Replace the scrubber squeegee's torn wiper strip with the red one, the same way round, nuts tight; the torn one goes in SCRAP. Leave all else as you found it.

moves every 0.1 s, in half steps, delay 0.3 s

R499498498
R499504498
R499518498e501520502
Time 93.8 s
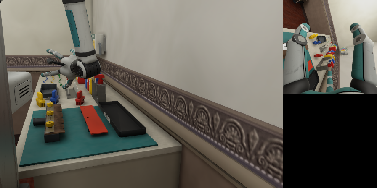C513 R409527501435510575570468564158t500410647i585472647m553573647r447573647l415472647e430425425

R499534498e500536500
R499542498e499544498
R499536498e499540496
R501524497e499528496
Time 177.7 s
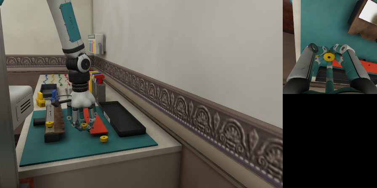C513 R445582454501600504539496592024t500480646i516493646m509516646r487517647l479494647e422426416

R500534496t498520488i478517483m487476482r519470475l535508475
R499518498t499509496i490507495m494489494r509486492l516504492
Rt500499500i499500500m500499500r501500500l500500501
Ri501500500m500501500r500501500l499500500
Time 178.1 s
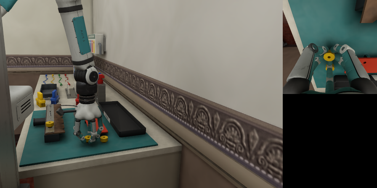C513 R448592452499600500555500583024t500480646i516493646m509516646r487517647l479494647e429433423

hold
Rt500500499i501501499m500500499r500500499l500499499
Rt500498499i502501499m501501499r499501499l499499499
Rt500494499i507499499m505505499r496506499l495497499
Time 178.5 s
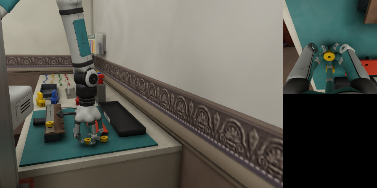C513 R448592452500600500555500583028t500478646i518491647m511518647r485518648l477494648e429434423

Rt500492500i510499500m506507500r496507499l494497499
Rt500494501i508499501m505505501r498505500l496498500
Rt500499501i504500501m503502501r500501500l499499500
hold
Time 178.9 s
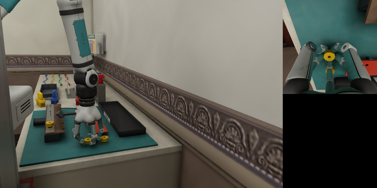C513 R448593452500600500555500584038t500473645i523491646m514521645r483522646l474492646e429434424

Rr501499500
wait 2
R499462498
R497426499500502500500
R487412501504514499500
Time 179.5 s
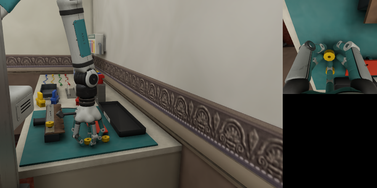C513 R448592452500600500555500584041t500472646i527491647m517523646r483523647l473491646e429434424

R475422503506528498500
R463438510510548498500
R450454515514564499500
R444466516517570500500
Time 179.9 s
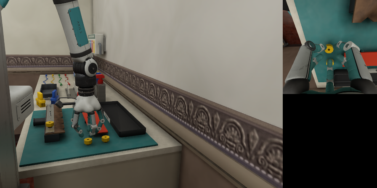C513 R447580452500600502558499581041t500472646i527491647m517523646r483523647l473491646e423426415

R442476516514572503500
R442484516511574506500
R441492519509578512500
R439496520506580515500
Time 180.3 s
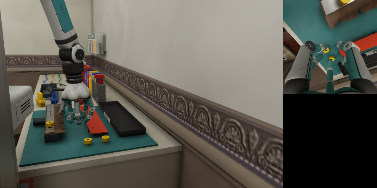C513 R436569456505599511589491544041t500472646i527491647m517523646r483523647l473491646e410418403

R439502520501580514500
R441506519497576514500
R443508518494572513500
R445510517489572511500
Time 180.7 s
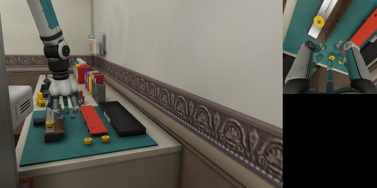C513 R423568460505599514599497488041t500472646i527491647m517523646r483523647l473491646e405418403

R443514520487574510500
R453512516488562507500
R473506508491538506500
R490502502497516503500
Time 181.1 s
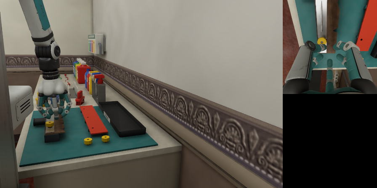C513 R410570464502600506579502439041t500472646i527491647m517523646r483523647l473491646e402420410

hold
hold
R502498499500500500500
hold
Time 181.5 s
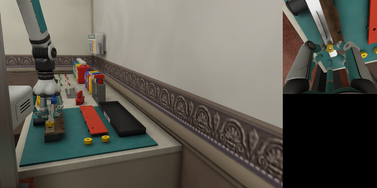C513 R405571466500600500562500422041t500472646i527491647m517523646r483523647l473491646e401421413

hold
R502520499
R504540499
R504546499500502500500
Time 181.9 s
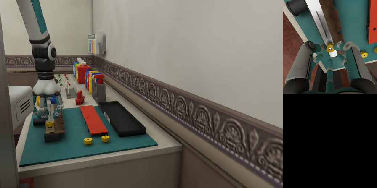C513 R405571466500600500562500421041t500472646i527491647m517523646r483523647l473491646e401421414

R502540499
R501524497
hold
R501498497
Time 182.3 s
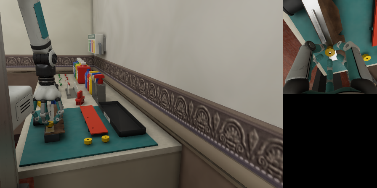C513 R405579466500600500561500421041t500472646i527491647m517523646r483523647l473491646e401426422

Rt500501500i499500500m499499500r501499500l501500500
Rt500504500i495501500m497496500r503496500l504501500
Rt500504500
Rt500504500i495502500m497496500r503496500l504502500
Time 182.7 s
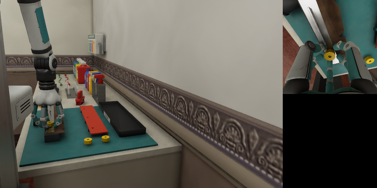C513 R405581466500600500561500421041t500472646i527491647m517523646r483523647l473491646e402426423

Rt500504500i495502500m497496500r503496500l504502500
Rt500504500i495502500m497496500r503496500l504502500
Rt500504500i495502500m497496500r503496500l505501500
Rt500501500i498501500m499499500r501499500l501500500
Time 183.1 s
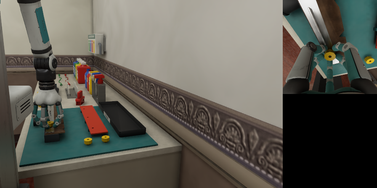C513 R405581466500600500561500421032t500476646i523492647m514519647r486519647l477492646e402426423

Rt500509495i486505492m491488492r509488492l514504493
Rt500519489i473509482m483477482r516478482l526508483
Rt500525483i465511472m478470473r521471473l534511474
Rt500522486i469510477m481474478r519474478l530510478
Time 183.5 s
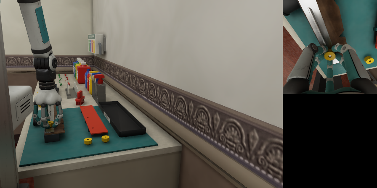C513 R405581466500600500561500421026t500479647i520493647m513518647r488517647l479493647e402426423

Rt500516491i475507484m484480484r515480485l523508485
hold
Rl523509485
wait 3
R499496498
hold
Rt500517490i473507483m483479483r516479483l524509484
Rt500520488i470508479m481476479r518476480l527510481
Rt500522486i468509476m479474476r519474477l530511478
R499496498500476500500t500523485i466509474m478473475r520473475l531512476
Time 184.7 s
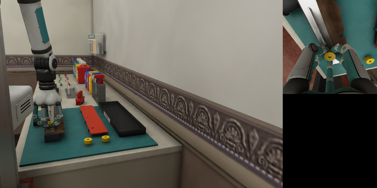C513 R405581466500600500561500421024t500480646i519494646m512516646r488516646l480494646e401427423

R499496498500434500500
R501496497500404500500
R501494497500394500500
R499494498500394500500
R499496498500394500500
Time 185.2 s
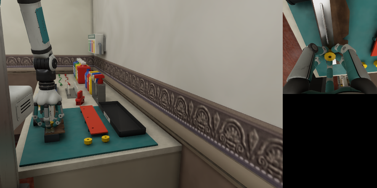C513 R405582466500600500587500451023t500481645i519494646m512516646r488516646l480494646e401427423

R501496497501394502500
R501496497498392501500i466503476r523474475
R501496497497392499500
R501494497500392500500
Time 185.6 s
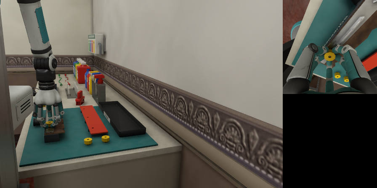C513 R405581466500600501597500526023t500481645i519497646m510517646r487515646l480493646e402426423

R501494497500394500500i466504476m480472475l531514476
R501496497500394500500
R501496497500394500500
R501496497500394500500
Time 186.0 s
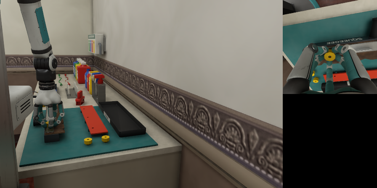C513 R405581466500600500550500587023t500481645i519496646m511517646r488515646l480493646e402426423

R501496497499392498500i466503475m481472475r524475475
R501494497499392498500
R501496497500392500500
R501496497498394501500
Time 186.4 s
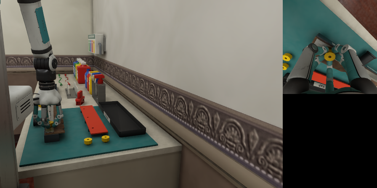C513 R405581466500600501475499597023t500481645i519495646m512516646r488515646l480494646e402426423

R501496497500394500500
R499496498500394500500m478473475r522474475l532511476
R501496497500394500500
R501496497499392498500t500517490i473502483m482480483r518480483l525509483
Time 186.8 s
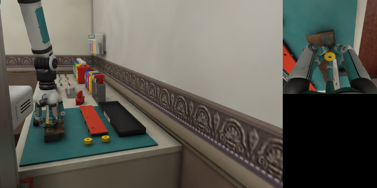C513 R405581466500600500414500551023t500480645i519494646m512516646r488516646l480495646e402426423

R501496497500392500500t500519489i470503480m481477480r519478481l528510481
R501496497500394500500t500523485i466504475m478474475r522474475l532511476
R501496497500394500500r522474476
R501496497500394500500t500515492i478504487m486483487r514483487l521507487
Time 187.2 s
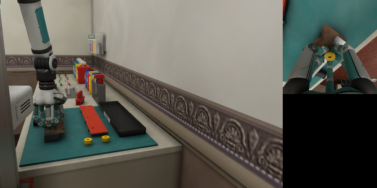C513 R405581466500600500403500475024t500480646i519494646m512516646r489516646l480494646e402426423

R501496497500394500500t500502499i496500498m498497498r503497498l503504498
R500496500500406500500t500499500i500499500m501500500r500501500l498502500
R500496500500444500500i500499500m501500500
R502494499500494500500t500500499i500500499m500500499r500501500l499501500
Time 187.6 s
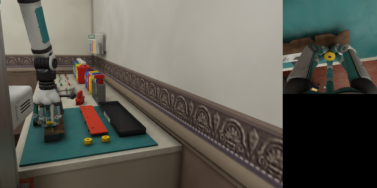C513 R405581466500600500448500415025t500480646i519494646m512516646r488516646l480492646e402426423

R501488497500550500500t500499499i500499499m500500499
R501482497500588500500t500496499i503498499m502503499r498503499l496500499
R501486497500604500500t500494500i506497500m503506500r496505499l495499500
R501494497500606500500t500494500r495506499
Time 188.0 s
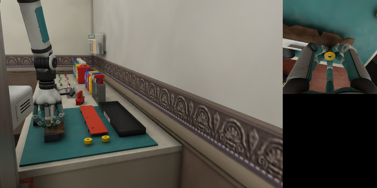C513 R405581466500600500463500407029t500478646i521494647m514518647r487518647l478493646e402426422

R500500500500606500500t500497501i504499501m501503501r497504501l497499501
R500500500500606500500r499501501
R502498499500606500500l499499500
R501498497500606500500
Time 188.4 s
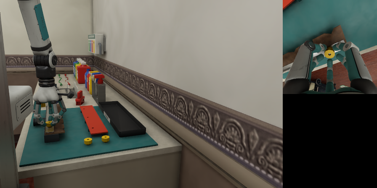C513 R405579466500600500406500466041t500471646i527491646m517523646r483523646l474492646e401425420

R501498497500606500500
R501498497500608500500
R501498497500608500500
R501500497500606500500
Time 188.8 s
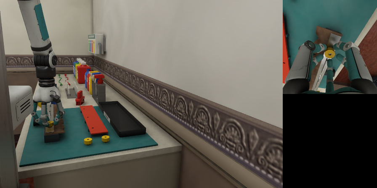C513 R405579466500600500409500542041t500471646i527491647m517523647r483523647l473491646e401425420

R502500499500606500500
R502498499500606500500
R501498497500606500500
R501498497500606500500
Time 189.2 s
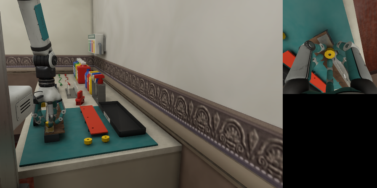C513 R405579466500600500466500594041t500471646i527491647m517523647r483523647l473491646e401425420

R501498497500606500500
R502498499500606500500
R500498500502606499500
R500500500502606499500
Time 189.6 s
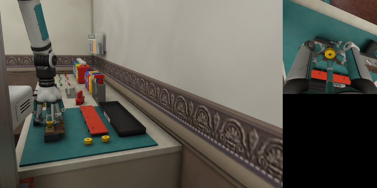C513 R405579466500600500533500594041t500471646i527491647m517523647r483523647l473491646e401425420

R501500497500606500500
R501498497501608502500
R501498497501608502500
R501498497500606500500
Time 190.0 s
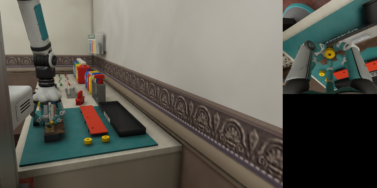C513 R405579466500600500594500535041t500471646i527491647m517523647r483523647l473491646e401425420

R501498497500606500500
R502498499500606500500
R502498499500606500500
R501500497500606500500
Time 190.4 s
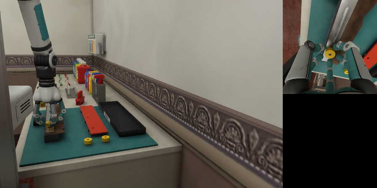C513 R405579466500600500591500458041t500471646i527491647m517523647r483523647l473491646e401425420

R501500497500606500500
R501502497500590500500
R502506499500550500500
R499510498t500502500i497501500m498497500r502498500l502501500
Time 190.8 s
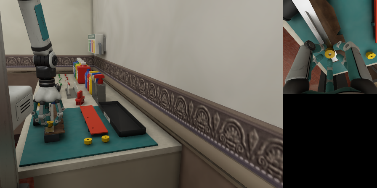C513 R405579466500600500535500406041t500471646i527491647m517523647r483523647l473491646e402425420

R499508498t500504500i495502500m497496500r503496500l504501500
R502504499t500504500i495502500m497496500
R502500499t500504500i495502500m497495500r503496500l504501500
Rt500504500i494502500m497495500r503496500l504501500
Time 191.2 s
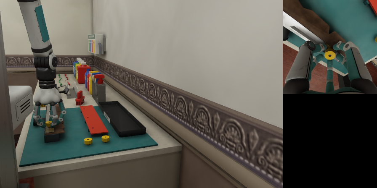C513 R405580466500600500514500401039t500472646i526492647m516522647r484522647l473492646e402426422

Rt500504500i494501500m497495500r503496500l504501500
Rt500504500i499500499m499499499r500499499l504501500
R501500497500484500500t500499500r500500499l504502500
R501500497500444500500t500503499i494502497m496494497r503495498l503501499
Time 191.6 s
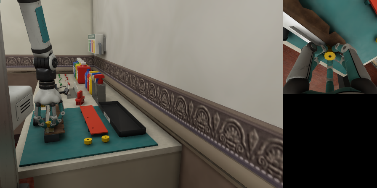C513 R405581466500600500514500401029t500477647i521493648m513517648r487518647l478493646e402426422

R501500497500408500500t500513493i480506490m488482489r512484490l516506491
R501498497500394500500t500521489i471509483m483475482r517477483l525509483
R500498500500392500500t500523486i468510478m481472477r519475479l528511479
R499498498500392500500t500525485i466511475m480470475r520473477l531512477
